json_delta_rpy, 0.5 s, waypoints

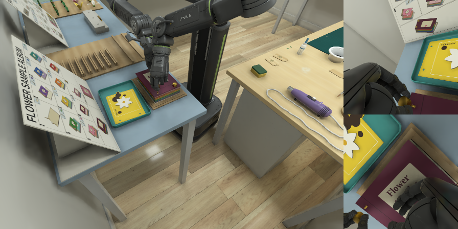R 450 164 886, 23 95 -21, -5 -21 -98, 18, tips 13 24 104, 20 55 105, 5 55 106, -8 34 56, -18 33 50. L 505 224 883, 0 1 -100, -81 -59 -1, 10, tips 12 -27 104, 20 -48 105, 5 -50 105, -9 -36 47, -18 -36 43. Base. Camera 845 656 1368, -45 -46 -77, -72 69 1

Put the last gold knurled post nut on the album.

{"right": {"position": {"x": 0.4, "y": -0.8, "z": -4.2}, "rotation": {"roll": 0.4, "pitch": -0.1, "yaw": -0.1}, "grip": 0.28, "thumb": {"thumb_x": 0.1, "thumb_y": 0.3, "thumb_z": 0.0}, "middle": {"middle_x": 0.1, "middle_y": 8.9, "middle_z": 0.9}, "little": {"little_x": -0.3, "little_y": 0.1, "little_z": -0.2}}, "left": {"position": {"x": 1.6, "y": 0.8, "z": -19.2}, "rotation": {"roll": -0.5, "pitch": 0.0, "yaw": 0.0}, "grip": 0.00, "thumb": {"thumb_x": 2.0, "thumb_y": -13.0, "thumb_z": -4.0}, "index": {"index_x": -1.4, "index_y": 6.3, "index_z": -2.1}, "middle": {"middle_x": -0.2, "middle_y": 6.5, "middle_z": -2.8}, "ring": {"ring_x": -0.3, "ring_y": 0.6, "ring_z": -0.2}, "little": {"little_x": 0.3, "little_y": -0.1, "little_z": 0.0}}, "base": {"forward": 0.1, "left": 0.0, "turn_left": 0.0}}
